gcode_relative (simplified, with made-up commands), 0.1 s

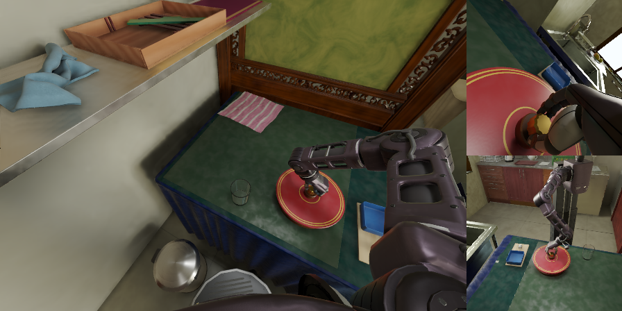R 403 -370 99, -1 0 -100, -40 -92 0, 27, tips 13 18 105, 20 58 105, 5 58 106, -8 34 56, -18 33 50. Base. Camera 126 -14 725, 62 -9 -78, -15 -99 0

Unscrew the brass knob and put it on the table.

G91 G1 X0.0 Y-0.6 Z-0.1 A0.0 B0.0 C7.0 S11.1
